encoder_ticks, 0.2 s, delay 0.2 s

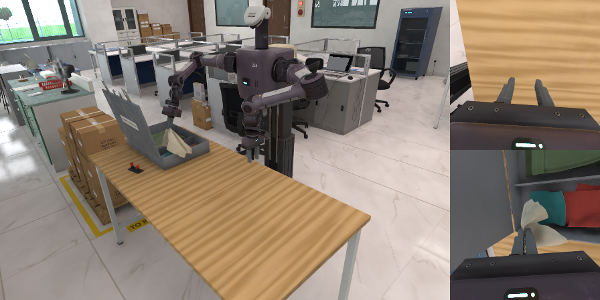R joints 93 86 -109 114 -54 -16 22, 467 -385 1029, 40 1 -92, -92 -2 -40, 2. L joints 93 58 -115 126 -71 -12 66, 343 218 992, 0 0 -100, 100 1 0, 40. Torso joints 870. Base. Camera 1232 1124 1674, -56 -70 -44, -77 64 -5
3107,3025,807,3350,1439,1862,2300,2,3105,2710,743,3486,1241,1915,2802,40,870,0,0,2048

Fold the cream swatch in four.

3102,3030,807,3342,1453,1862,2295,0,3105,2710,743,3487,1241,1914,2802,40,870,0,0,2048
